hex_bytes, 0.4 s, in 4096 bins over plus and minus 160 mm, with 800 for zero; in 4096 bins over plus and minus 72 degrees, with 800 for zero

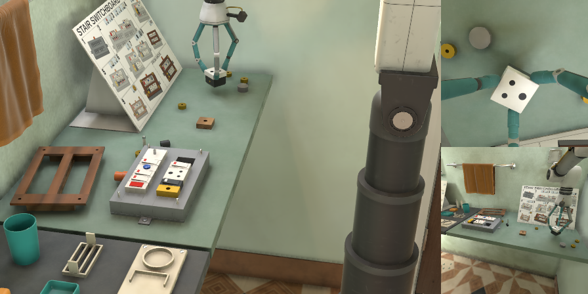R -19 712 1689, 0 100 0, -83 0 -55, 45, tips 0 -26 197, 27 14 199, -27 14 199. Base. Camera 779, 0 49 87, 100 1 0

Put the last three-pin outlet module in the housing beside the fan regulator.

B4CAEB6C47FD7F9905D418008008007F18047F38158137F8800800800
